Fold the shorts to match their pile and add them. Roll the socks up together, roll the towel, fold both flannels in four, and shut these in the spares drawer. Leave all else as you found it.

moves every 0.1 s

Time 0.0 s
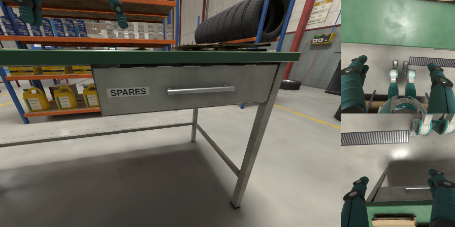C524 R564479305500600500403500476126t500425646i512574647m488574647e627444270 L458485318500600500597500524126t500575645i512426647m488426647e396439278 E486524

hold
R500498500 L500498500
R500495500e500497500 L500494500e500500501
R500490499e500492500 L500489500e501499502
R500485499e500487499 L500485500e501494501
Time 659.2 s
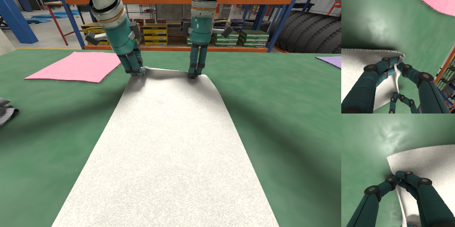C543 R519547347496600502500502400000t500496646i512503645m488507647e561475285 L476543343515590542501458591000t500505645i512493648m488491643e405479278 E500543

R500489495507500502500t500523486 L500493499
R500489495508500502500 L500494499498500501500
R501489494509499502500 L500494498497499501500
R501489493509499502500 L501494498
R500490493509500503500 L501495497498500500500
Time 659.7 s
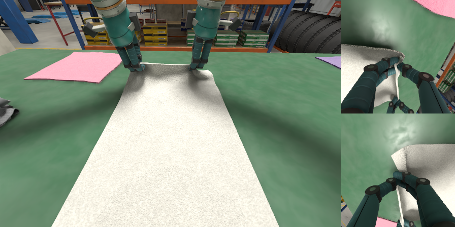C543 R519541344493598520500520402000t500500644i512497643m488507647e576470284 L476539342513591538500461592000t500505645i512493648m488491643e406476279 E500543

R500493491509500503500i500492495 L500496497497500501500
R500493492509499503500 L500496497497500501500
R500496490509499503500 L501497496
R501499489509499502500 L500499494501500500500
R501500486507499502500 L499500491504500499500
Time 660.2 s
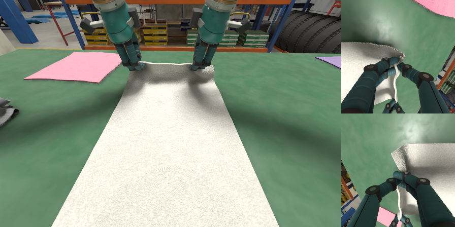C543 R519538339488592536500537407000t500500644i512498643m488507647e587468280 L476538339513592537501463593000t500505645i512493648m488491643e406475279 E500543

R500500483506499503500 L499501487505501498500
R500501481506499503500 L500501483506501498500
R500502480506499502500 L500502481506501498500
R500502479506499502500 L500502480506501498500
R500502478506499502500 L500502480506501497500
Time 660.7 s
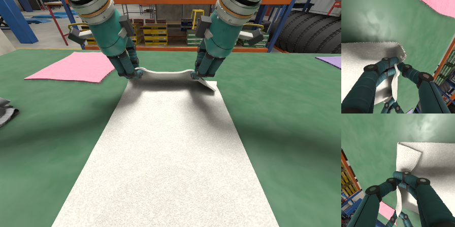C543 R519539328483587547500548412000t500500644i512498643m488507647e596470276 L476539330517587547501452588000t500505645i512493648m488491643e398477274 E500543

R501502480506499502500 L500502481506501497500
R500502483506499502500e510505494 L499502484506501498500
R500503488506499502500e508505495 L500503488506501498500
R501504492506499502500e507507495 L500503492506501498500
R501504496506499502500 L500504496506501499500e495505495
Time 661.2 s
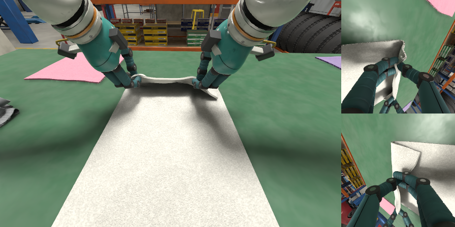C543 R519540321479580556499558418000t500500644i512498643m488507647e601473273 L476540323522580556500442582000t500505645i512493648m488491643e392481269 E500543

R500504501506499501500 L500504501506501499500e497505496
R500506504506499501500 L500506505506501499500e498507496
R499508507506499501500 L499508507506501499500
R500508509506499501500 L500508510506501499500
R500508510505499501500 L500508511505500499500
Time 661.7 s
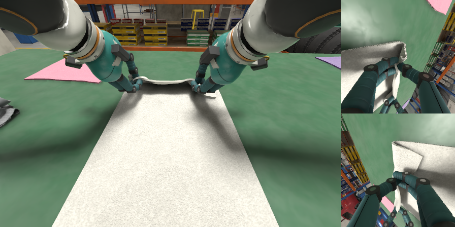C543 R519543325477573565500567425000t500500644i512498643m488506647e602479271 L476543327524573564501433575000t500505645i512493648m488491643e392486267 E500543

R500508511505500501500 L500508512505500499500
R500507511505500501500 L500507511505501499500
R500504506 L500504507
R500501502 L500501502501500500500
hold
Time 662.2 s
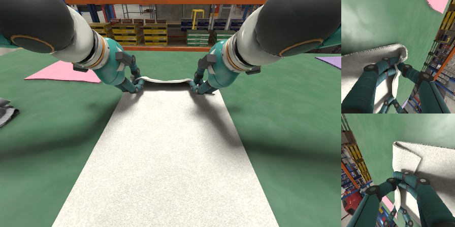C543 R519546328476569568499570429000t500500644i512498643m488506647e601483270 L476546331525569568500430571000t500505645i512493648m488491643e392489267 E500543

hold
R500498502 L500498502
R500496505 L500496505
R501495507 L500496507
R501496507 L500497507
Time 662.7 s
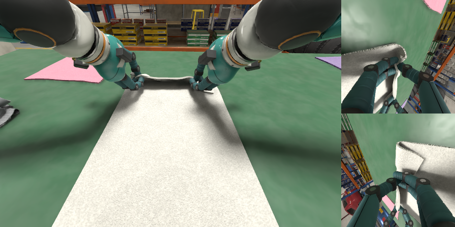C543 R519544330476569568499570429000t500500644i512498643m488506647e601481271 L476544333525569568500430571000t500505645i512493648m488491643e393488267 E500543

R501498507 L500498507
R502500507501500500500 L500499508
R501502506 L500501508501500500500
R501504506501500500500e498499502 L500503507e502500502
R501505505 L500505506501500500500e502500502
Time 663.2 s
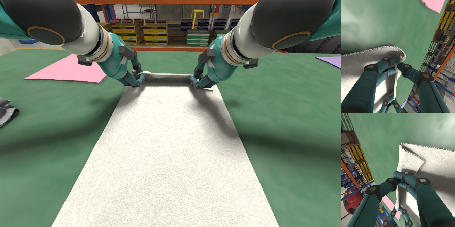C543 R520545334476568569499571430000t500500644i512498643m488506647e601481271 L476545337525568569500429570000t500505645i512493648m488491643e394488268 E500543

R501504504501500500500 L500504505502500500500
L500503502
R500501501
hold
hold
R500499500t500519488i500492496 L500499500t500498497i500501497m500497503
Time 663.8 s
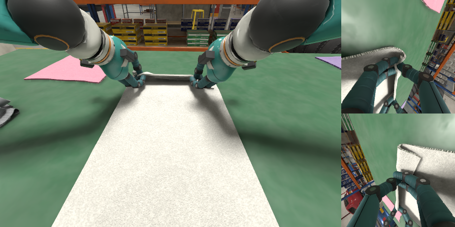C543 R520546335476568570499572430000t500500644i512498643m488506647e600481272 L476546338525567570500428569000t500505645i512493648m488491643e394489268 E500543

R500497501t500510493i500499499m500489494 L500497500t500519500i500484498m500487504
R500496502t500493499i500513502m500503498 L500496500t500522500i500482498m500485504
R500497502t500486501i500522504m500513500 L500497500t500523501i500482498
R500497501t500479502m500515500 L500497500t500507501i500494501m500496500
R500497501t500476503i500518505m500515501 L500497499t500498500i500501501m500501499
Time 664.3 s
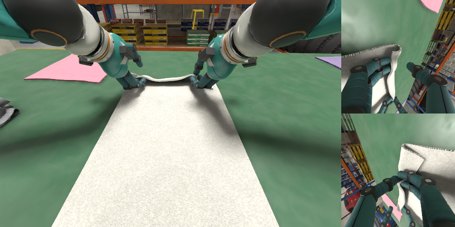C543 R520544336476568570499572430008t500489644i512512645m488515646e600481272 L476544338525567570500428569034t500528645i512475645m488477647e394488269 E500543

R500498501t500487501i500509501m500507500 L500498499t500494500
Rt500496500m500501500 Lt500496500
Rt500502500i500502500 Li500502500
hold
hold
hold
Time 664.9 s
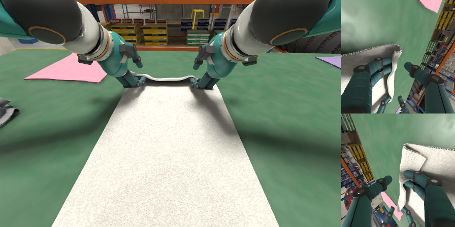C543 R520544336476568570499572430025t500479645i512520646m488521646e600480272 L476544338525567570500428569026t500522645i512479646m488479646e394488269 E500543

R500500496498500499500 L500500496497500501500
R500500491495500499500 L500500492495499501500
R500500489494501499500 L500500490494499501500
R500501488493502498500 L500500489493499501500
R500500488492501498500 L500500488492499502500
